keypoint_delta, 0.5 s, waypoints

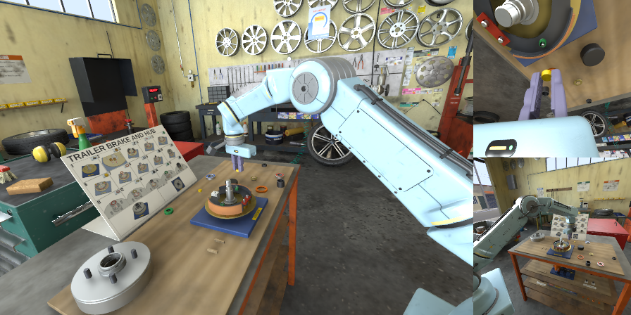R -23 300 696, 0 100 1, -74 -1 67, 14. Base. Camera 451, -3 36 93, 100 8 0

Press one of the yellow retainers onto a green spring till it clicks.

R449481396499499509504499489 B500500500
